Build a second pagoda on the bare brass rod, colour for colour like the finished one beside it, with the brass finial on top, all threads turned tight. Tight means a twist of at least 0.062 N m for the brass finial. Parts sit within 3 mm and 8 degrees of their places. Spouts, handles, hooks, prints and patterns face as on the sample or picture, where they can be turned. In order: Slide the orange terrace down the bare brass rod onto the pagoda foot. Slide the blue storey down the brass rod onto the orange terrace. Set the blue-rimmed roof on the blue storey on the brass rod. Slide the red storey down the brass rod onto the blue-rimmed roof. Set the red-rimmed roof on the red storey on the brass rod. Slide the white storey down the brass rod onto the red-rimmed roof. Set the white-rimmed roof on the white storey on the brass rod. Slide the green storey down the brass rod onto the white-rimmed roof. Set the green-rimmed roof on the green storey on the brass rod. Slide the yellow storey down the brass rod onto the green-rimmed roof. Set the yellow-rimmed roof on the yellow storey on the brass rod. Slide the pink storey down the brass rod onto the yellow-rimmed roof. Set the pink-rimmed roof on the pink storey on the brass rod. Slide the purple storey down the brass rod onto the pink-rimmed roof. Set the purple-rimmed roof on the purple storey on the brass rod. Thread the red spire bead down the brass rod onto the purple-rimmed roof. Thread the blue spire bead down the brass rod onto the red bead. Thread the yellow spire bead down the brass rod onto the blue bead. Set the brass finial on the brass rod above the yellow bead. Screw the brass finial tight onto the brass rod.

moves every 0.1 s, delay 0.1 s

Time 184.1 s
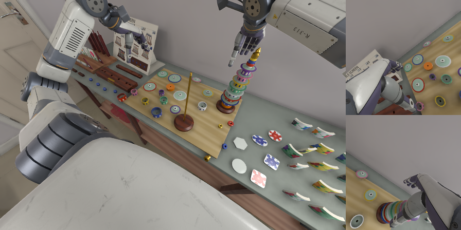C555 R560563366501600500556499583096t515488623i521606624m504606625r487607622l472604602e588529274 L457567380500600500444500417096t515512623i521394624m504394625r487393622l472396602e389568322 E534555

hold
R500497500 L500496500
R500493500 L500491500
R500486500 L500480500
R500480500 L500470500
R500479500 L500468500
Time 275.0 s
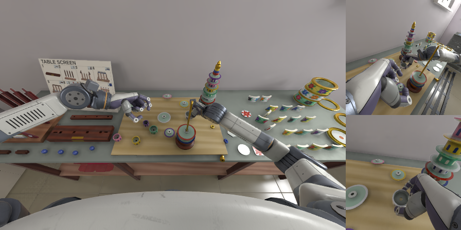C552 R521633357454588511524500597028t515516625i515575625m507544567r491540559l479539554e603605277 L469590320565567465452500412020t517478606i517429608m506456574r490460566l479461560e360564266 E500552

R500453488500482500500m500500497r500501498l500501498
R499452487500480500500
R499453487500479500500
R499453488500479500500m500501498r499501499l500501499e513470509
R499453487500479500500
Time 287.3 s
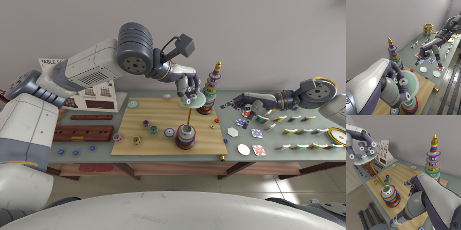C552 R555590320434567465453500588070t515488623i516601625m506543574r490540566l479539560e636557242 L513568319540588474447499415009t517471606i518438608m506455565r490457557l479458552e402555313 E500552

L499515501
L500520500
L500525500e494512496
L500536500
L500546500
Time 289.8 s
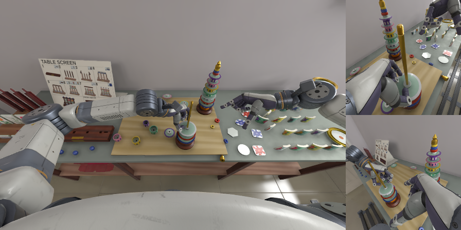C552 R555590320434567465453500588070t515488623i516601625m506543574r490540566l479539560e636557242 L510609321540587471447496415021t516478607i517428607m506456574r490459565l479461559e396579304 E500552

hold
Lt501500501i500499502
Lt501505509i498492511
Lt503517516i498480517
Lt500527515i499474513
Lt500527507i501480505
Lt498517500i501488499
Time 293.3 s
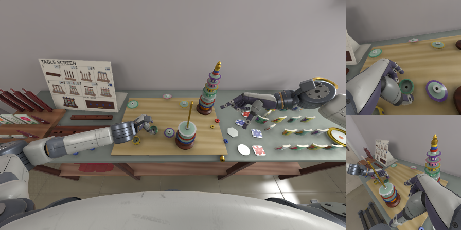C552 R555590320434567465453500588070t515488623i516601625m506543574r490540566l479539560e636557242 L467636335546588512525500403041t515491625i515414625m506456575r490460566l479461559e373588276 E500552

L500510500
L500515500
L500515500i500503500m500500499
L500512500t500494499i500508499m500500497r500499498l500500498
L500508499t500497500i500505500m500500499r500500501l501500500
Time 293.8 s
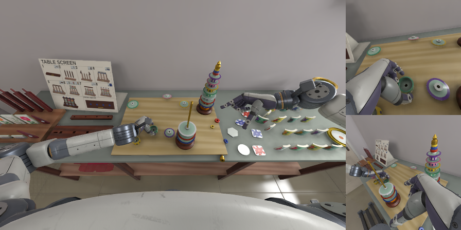C552 R555590320434567465453500588070t515488623i516601625m506543574r490540566l479539560e636557242 L467640335545588512525500403036t515489625i515419625m506456574r490460566l479461559e374590275 E500552

Lt500496500i500505500m500500501r500500501l500500501
Lt500496500i500504500
Li499505500
Lt500499500i500502500
Lt501493499i501507499m500500499r500500499l501500499
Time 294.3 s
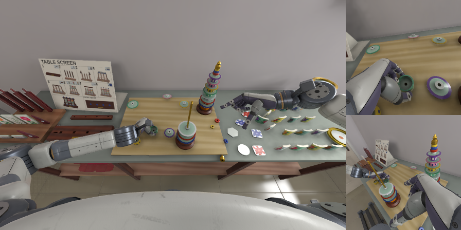C552 R555590320434567465453500588070t515488623i516601625m506543574r490540566l479539560e636557242 L467642335546588512525500403028t515484625i515426625m506457574r490460566l478461560e374591274 E500552

Lt501487498i502512498m500500497r500500497l501500497
Lt501486497i501513497
L500497501t501485497i501515497m500500497r500500497l501500497
L500491500m500500497r500500497l501500497
L502482500500502500500m500500497r500500497
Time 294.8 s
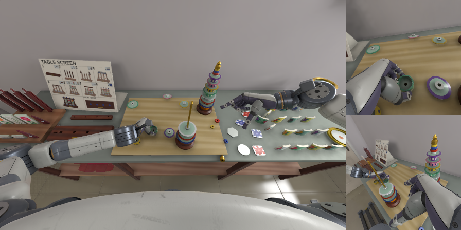C552 R555590320434567465453500588070t515488623i516601625m506543574r490540566l479539560e636557242 L467642335546588512525500403026t515482624i515427625m506456570r490460562l479461556e374591275 E500552

L507473499500504500500i502515497m500500497r500500497l500500498
L517466498500508500500e502488515
L528463495500514500500t500485498m500500497r500499497l500499498e507487522
L534463493500518500500e510486525
L537462493500519500500m500500497l500499498e513486527
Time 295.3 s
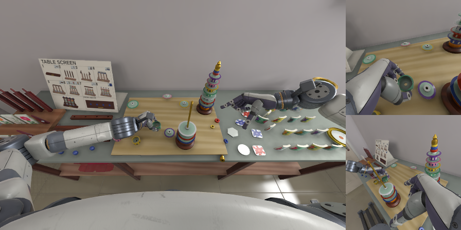C552 R555590320434567465453500588070t515488623i516601625m506543574r490540566l479539560e636557243 L473629334546588507515500401026t515482624i515427625m506456567r490460559l479461553e375587280 E500552

L534459493500519500500
L531458494500520500500m500499498r499499499l500499499
L525456494500520500500
L521453495500520499500
L516450496500519499500r500498499
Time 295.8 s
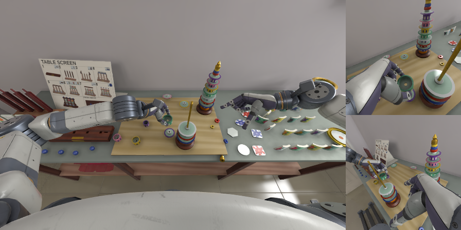C552 R555590320434567465453500588070t515488623i516601625m506543574r490540566l479539560e636557242 L490607329545589490479500402026t514482624i515427625m506455563r490459557l478459551e381578292 E500552

L513449496500519500500e504469516
L511447496500519500500e505468515
L510447496500519500500
L509446496499520500500
L509446496499520500500
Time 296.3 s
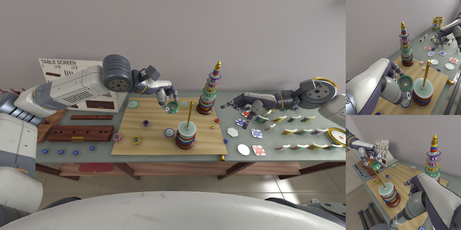C552 R555590320434567465453500588070t515488623i516601625m506543574r490540566l479539560e636557242 L496581327540589477449500414026t514482624i515427625m506455563r490457556l478459551e384564300 E500552

L513449495499519500500
L520453492500517499500
L528466489500513499500
L535484487500507500500
L532501489e525493514
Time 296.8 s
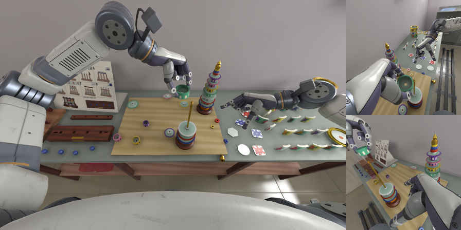C552 R555590320434567465453500588070t515488623i516601625m506543574r490540566l479539560e636557242 L505560323532588466427500432026t514482624i515427625m506455563r490457556l478459551e395553309 E500552

L520510493e514499507
L507511498e502502501
Le500504500
L499502500500500499500
hold
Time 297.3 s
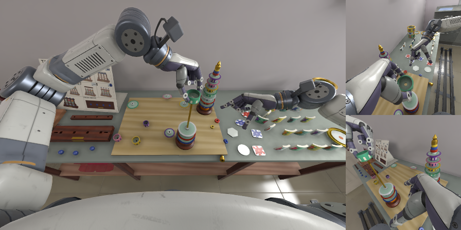C552 R555590320434567465453500588070t515488623i516601625m506543574r490540566l479539560e636557242 L512563320531588466426500432026t514482624i515427625m506455563r490457556l478459551e402552313 E500552

hold
L500504500
L500509501
L500513501
L500516501
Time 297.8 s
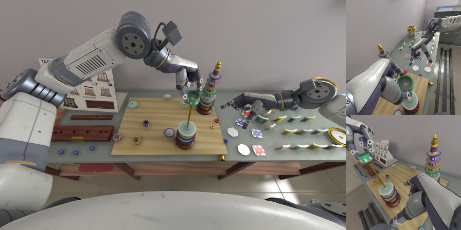C552 R555590320434567465453500588070t515488623i516601625m506543574r490540566l479539560e636557243 L512564320532588466426500433026t514482624i515427625m506455563r490457556l478459551e401554313 E500552

L500519500
L500524500500501500500
L500534500500502500500
L500544500500503500500
L500551500500503500500e495525493
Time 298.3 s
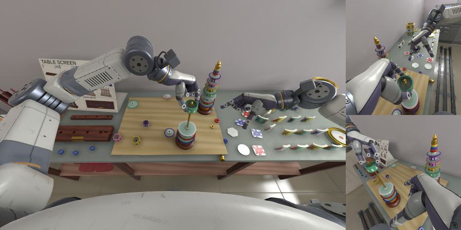C552 R555590320434567465453500588070t515488623i516601625m506543574r490540566l479539560e636557243 L512575321531588465425500433026t514482624i515427625m506455563r490457556l478459551e400561312 E500552

L500553500500503500500
L500553500500503500500
L500550500500503500500
L500540500
L500528500500501500500
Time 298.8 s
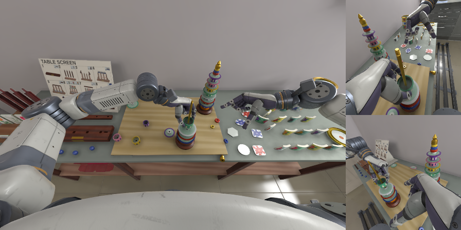C552 R555590320434567465453500588070t515488623i516601625m506543574r490540566l479539560e636557242 L512603320529588463422500438026t514482624i515427625m506455563r490457556l478459551e398574308 E500552

L500516500
L500507500
L500502500
hold
hold
